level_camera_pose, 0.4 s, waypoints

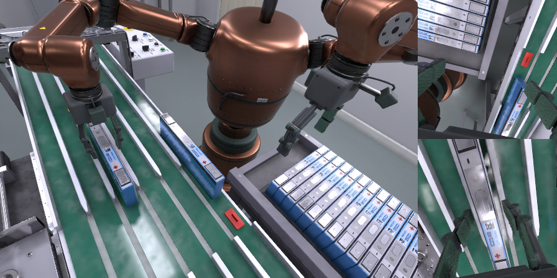R -243 486 417, 0 100 1, 80 0 60, 58. L 262 344 358, 0 100 0, -80 0 -60, 138. Camera 577, 8 71 70, 99 -11 0
R439622354500600501580500560058 L565586340500600500420500440138

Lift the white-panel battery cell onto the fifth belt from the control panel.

R439626354500600500580500560058 L566586340500600500420500440138
